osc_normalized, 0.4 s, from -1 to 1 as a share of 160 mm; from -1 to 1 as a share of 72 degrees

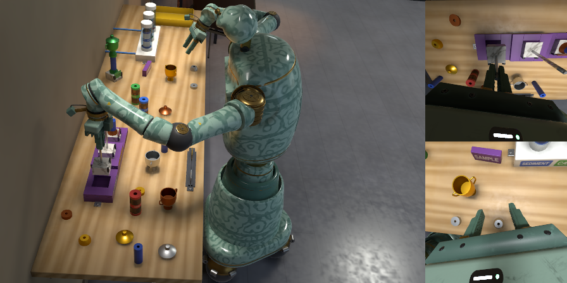R 340 -496 117, 49 13 -86, 26 -97 0, 54. L 601 371 201, -1 0 -100, -23 -97 0, 7. Base. Camera 314 1604 1259, -6 -77 -63, -100 0 9

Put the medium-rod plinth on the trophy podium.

[0.000, 0.000, 0.000, 0.000, 0.000, 0.000, 0.01, 0.025, 0.048, -0.171, -0.001, -0.001, -0.013, 1.00, 0.000, 0.000, 0.000]
